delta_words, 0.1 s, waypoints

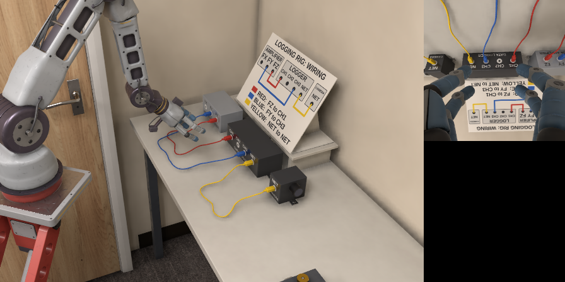R -62 917 1392, 64 72 28, -40 -1 92, 66, tips 18 -41 147, 18 41 147, -18 41 147, -18 -41 147. Base. Camera 1098, 0 57 82, 100 0 0

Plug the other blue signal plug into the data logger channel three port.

done
